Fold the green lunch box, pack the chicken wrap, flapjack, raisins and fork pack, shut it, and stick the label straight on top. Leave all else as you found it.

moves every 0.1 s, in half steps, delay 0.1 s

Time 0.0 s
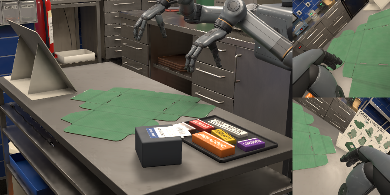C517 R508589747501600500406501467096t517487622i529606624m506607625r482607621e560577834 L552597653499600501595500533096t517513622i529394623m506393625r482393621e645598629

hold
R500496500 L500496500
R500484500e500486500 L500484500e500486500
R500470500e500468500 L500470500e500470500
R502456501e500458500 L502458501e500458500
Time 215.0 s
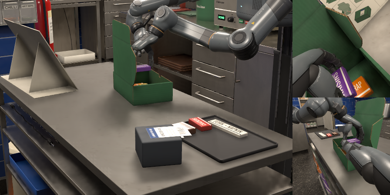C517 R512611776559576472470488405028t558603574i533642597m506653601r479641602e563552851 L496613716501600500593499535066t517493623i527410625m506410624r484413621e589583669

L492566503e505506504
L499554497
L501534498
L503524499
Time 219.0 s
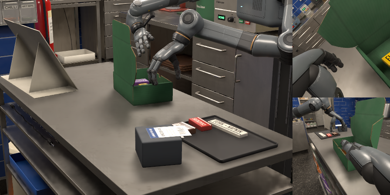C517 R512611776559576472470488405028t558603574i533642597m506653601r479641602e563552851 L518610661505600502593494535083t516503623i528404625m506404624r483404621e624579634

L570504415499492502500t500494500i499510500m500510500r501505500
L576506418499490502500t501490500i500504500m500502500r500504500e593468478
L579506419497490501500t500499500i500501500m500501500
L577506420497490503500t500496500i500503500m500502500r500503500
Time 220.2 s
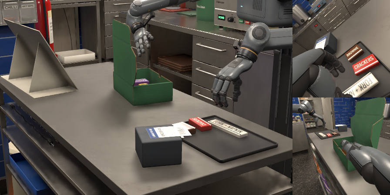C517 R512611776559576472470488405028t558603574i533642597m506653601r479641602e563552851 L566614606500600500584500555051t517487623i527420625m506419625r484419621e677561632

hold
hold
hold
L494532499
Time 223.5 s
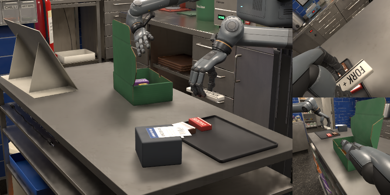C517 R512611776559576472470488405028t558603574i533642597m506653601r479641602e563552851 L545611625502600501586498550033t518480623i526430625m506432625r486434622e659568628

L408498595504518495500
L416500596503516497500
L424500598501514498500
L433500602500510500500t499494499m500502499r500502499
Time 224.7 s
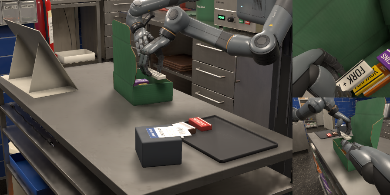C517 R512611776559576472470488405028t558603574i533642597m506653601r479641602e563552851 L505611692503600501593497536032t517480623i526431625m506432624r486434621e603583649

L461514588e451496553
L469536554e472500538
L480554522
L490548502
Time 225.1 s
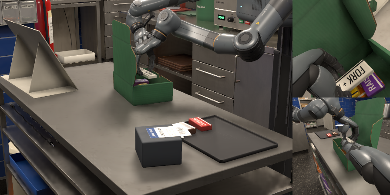C517 R512611776559576472470488405028t558603574i533642597m506653601r479641602e563552851 L498616707501600499593499536032t517480623i526431625m506432624r486434621e593582661

L497532497
L501524498
L502522501
hold
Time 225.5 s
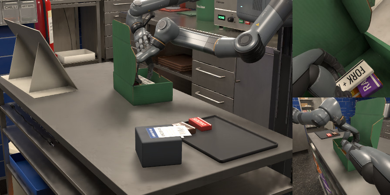C517 R512611776559576472470488405028t558603574i533642597m506653601r479641602e563552851 L497623707501600500593499536032t517480623i526431625m506432624r486434621e593584662

L501504498
hold
hold
hold
Re508524497
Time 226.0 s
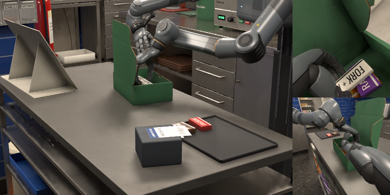C517 R512611776559576472470488405028t558603574i533642597m506653601r479641602e563552851 L497624707500600500593500536032t517480623i526431625m506432624r486434621e594584662

Re518550493
Re522558490
Re523562484
Re523566477
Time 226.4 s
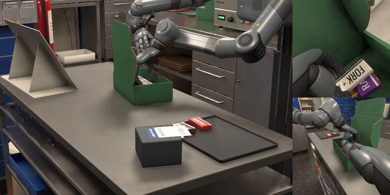C517 R512611776559576472470488405028t558603574i533642597m506653601r479641602e566560850 L497624707500600500593500536032t517480623i526431625m506432624r486434621e594584662

Re521566472
Re520564465
R500502500e518562460
Re513546466
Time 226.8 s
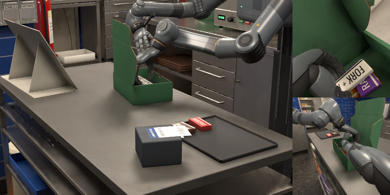C517 R512611776559576472470488405028t558603574i533642597m506653601r479641602e571574844 L497624707500600500593500536032t517480623i526431625m506432624r486434621e594584662

hold
hold
R500500500
hold
Lt500496500r500501500
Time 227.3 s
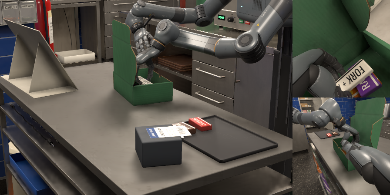C517 R512611776559576472470488405028t558603574i533642597m506653601r479641602e572580839 L497624707501600500593500536033t517481623i526431625m506432624r486434621e594584662

Lt500498500i500501500m500501500r500501500
Lt500501500i500499500m500499500r500499500
hold
Lt500502500i500498500m500498500r500498500
Lt500502500i500497500m500497500r500497500
Lt500504500i501495500m500495500r500495500
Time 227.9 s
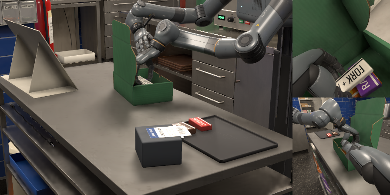C517 R512611776559576472471488405028t558603574i533642597m506653601r479641602e572580840 L497625707501600500593499536036t517482623i526429625m506430624r486432621e594584662

Lt500505500i501492500m500491500r499489500
Lt500503500
Lt500501500
hold
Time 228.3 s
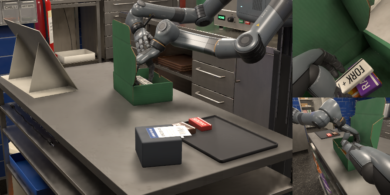C517 R512611776559576472471488405028t558603574i533642597m506653601r479641602e572580839 L497625707501600500593499536048t517486623i526422625m506422624r485423621e594584662

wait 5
L502498501
L504470500
L511434494
L523432468
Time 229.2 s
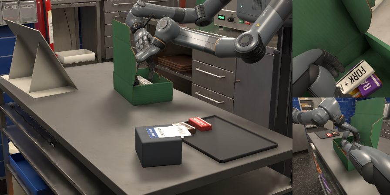C517 R512611776559576472470488405028t558603574i533642597m506653601r479641602e572580840 L497620707500600500593500536049t517486623i527420625m506421624r485421621e594584662

R503498497 L533456436501500498500e530492448
R512498462 L540480410502500496500
R526498417 L542490396502500495500
R535498391 L544496390
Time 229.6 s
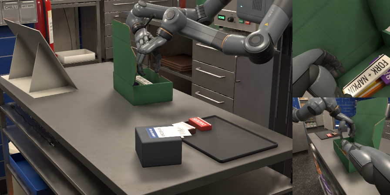C517 R513611771559576472470488405028t558603574i533642597m506653601r479641602e573580839 L505612693502600501593498536049t517486623i527420625m506421624r485421621e599582652

R537496387 L543494392502500496500
R536496389500498500500 L540494400502500496500e561484446
R535496391 L535494411500502496500t500497500i500502499m500501500r500502500e554480452
R535498391 L528496427500506500500t500494500i500505499m500505500r500505500e552482462
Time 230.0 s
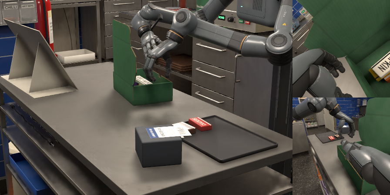C517 R520611749559576473471489405028t558603574i533642597m506653601r479641602e571585833 L513611672504600502593496536049t517486623i527420625m506421624r485421621e614581640

R534498388 L520496441502514505500t500494500i500505500
R534502388 L511494450504524511500t500495500i500504500m500505500r500505500
R531504389 L508494453504532515500t500496500i500504500m500505500r500505500
R529510390 L502494457506544522500t500497500i500505500m500505500r500505500
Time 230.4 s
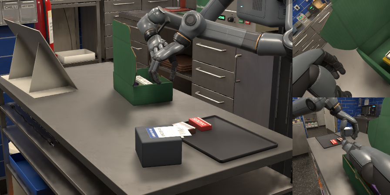C517 R529611723560576473472489405028t558603574i533642597m506653601r479641602e568589823 L517609657499600504597500522037t517480624i526426624m506427624r485427621e625577632

R527514389 L498492460508554527500t500496500m500505500r500505500
R524518401 L495490463509558530500t500496500i500504500m500505500r500505500
R521522418 L491490466509558530500t500496500i500504500m500505500r500505500
R513528445 L487494470509556530500t500496500i500504500m500505500r500505500
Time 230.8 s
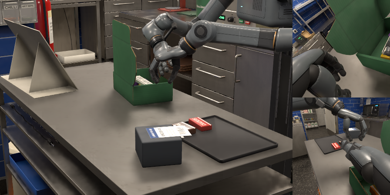C517 R534614700560576473472489405028t558603574i533642597m506653601r479641602e564591809 L516608649483598512597519484027t517476624i525431624m506433624r486433621e636569626

R505536474 L482492472509554530500t500496500i500504500m500505500r500505500e484484493
R500542496 L478490475509552530500t500496500i500504500m500505500r500505500e467526516
R499542502 L475492482509550530500t500495500i500504500m500505500r500506500e448554534
R499538502 L471496487509544528500t500495500i500504500m500505500r501506500
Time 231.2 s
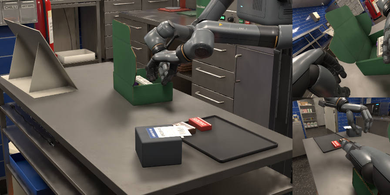C517 R536621695559576473472488405028t558603574i533642597m506653601r479641602e565593803 L512606644469591527577541451017t517471624i525436625m506439625r486439621e634566624

R498536504 L466500492510534522500t500495500i500505500m500505500r501506500
R498538505r500502497 L457504498508520517500t500495500i500505500m500505500r501506500
R498534505r500501498 L431512509511510516500t500495500i500505500m500505500
L403518516516504518500t500495500i500505500m500504500
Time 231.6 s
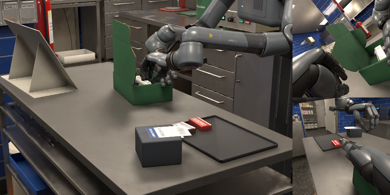C517 R536625694556577470473483405028t558603574i533642597m506653601r478646595e566594803 L504605643461583540557556440005t517465624i524442625m506446625r487447621e619573631

L409518532516502514500t500495500i500505500
L432516544510502507500t500495500i500505500
Rr500498502 L463508549505502504500t501492497i500505498m500503499
Rr500497502 L484504550501502503500t502479491i499512495m500506497
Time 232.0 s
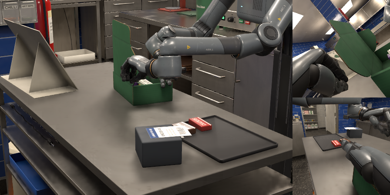C517 R536625694556578470473482405028t558603574i533642597m506653601r478647594e567594803 L487607652456575550550567444000t517460624i524447625m506449625r487448621e600573641

Rr500497502 L495504531500502500500t503475488i499515493m500507496
Rr500497502 L495504511t503482493i499511496m500505498
Rr500497502 Lt502491497i499506498m500502499
Rr500497501 Lt501500500i500501500m500499500
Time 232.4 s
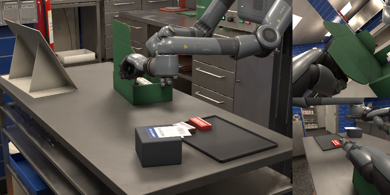C517 R536625694556578470473482405028t558603574i533642597m506653601r478647594e566594803 L487607658456574550548567444000t516456622i524448625m506450624r487448621e600575643

Rr500498501
Rr500499499 Lt500499499
Rr500498500 L495504498i500502499m500501500
Rr500496503 L493506497
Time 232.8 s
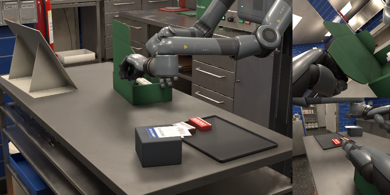C517 R536627694557577471474484405028t558603574i533642597m506653601r478648590e567594803 L487608658456574550549567444000t516458623i524447625m506449624r487448621e600575643

Rr501496505
Rr501496506
hold
Rr501495507 L496502498
L498502499500502500500
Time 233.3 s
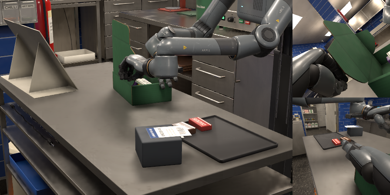C517 R536626694557577471473484405028t558603574i533642597m506653601r478647591e566594803 L486608657456574550549567444000t516458623i524447625m506449625r487448621e599575644

Rr501495507 L513502501500514500500
Rr501495508 L529502504501528498500
Rr501494508 L535502509501526498500
Rr501494508 L537500514500514500500e527508483
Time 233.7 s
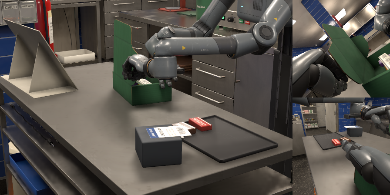C517 R536626694557577471473484405028t558603574i533642597m506653601r478647593e566594803 L491608658463574556541567438000t516458623i524447625m506449625r487448621e597573644

L538500517498502499500
Rr501494508 L538494523500496500500i500502499
L533492530501492498500
Rr501493509 L526490535501490498500
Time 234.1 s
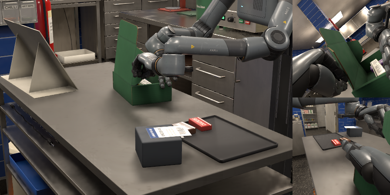C517 R536626694556577471473484405028t558603574i533642597m506653601r478647593e566594803 L499607662463575555541567437000t516459623i524448624m506449625r487448621e607577640

Rr501491511 L517488540500490500500
Rr501490511 L507484543502488501500i500501500
Rr501491510 L497480542502486501500
Rr501491510 L489480539500482500500
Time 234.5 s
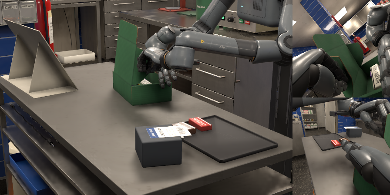C517 R535626694556577470473483405028t558603574i533642597m506653601r478645596e566594803 L503604670459575552546567442000t516459623i524448624m506449624r487448621e618581638

Rr501491510 L481482538500470500500
L475486537500462500500
L482490527500472500500e519492487
hold
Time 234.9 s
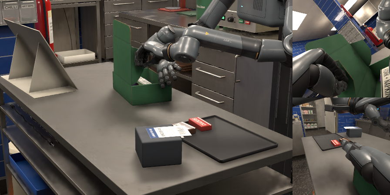C517 R535626694556577470473483405028t558603574i533642597m506653601r478645596e566594803 L500600677450575543557566451000t516459623i524448625m506450624r487448621e624582637

hold
hold
L507508468499522497500
L520510439495542496500t500498499
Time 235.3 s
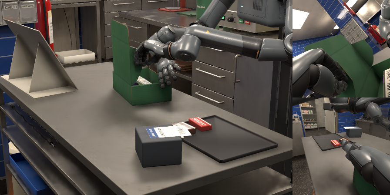C517 R535626694556577470473483405028t558603574i533642597m506653601r478645596e566594803 L499599678447575541559567454000t516459623i524448625m506450624r487448621e625581636

L521498422491542491500t500506501i501493501m500492501r499492501
L518488419483526484500t500522502i502479502m500477503r498482501
L505454424479496478500t500531501i503470501m500469501r498473500
R502516510r501491509 L490424432479470478500t500526500i502479500m500478499r498480499
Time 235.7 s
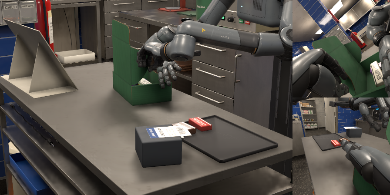C517 R535626694556577470473483405028t558603574i533642597m506653601r478645596e566594803 L504599662465582545551557435021t516472624i525434626m506434627r486436622e618575633

R500498509 L478412446479458478500i501486498m500486498
R500476509r501490509 L464416462481456479500r499492499
R498452505 L442428492485456480500
R494438508503502499500r500499501 L426440520488456482500t501500500i500499500
